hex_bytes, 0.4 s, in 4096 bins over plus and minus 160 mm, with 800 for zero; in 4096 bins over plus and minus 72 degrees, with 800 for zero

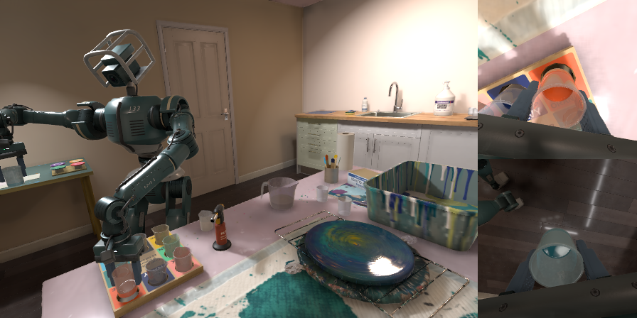R -868 251 880, 0 100 0, -48 0 -88, 55. L -338 474 561, 0 100 -1, -100 0 1, 55. Base. Camera 539, -2 26 96, 100 7 0

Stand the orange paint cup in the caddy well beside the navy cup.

8008008008008008008F37FD7FD90A8008008008F1800800800
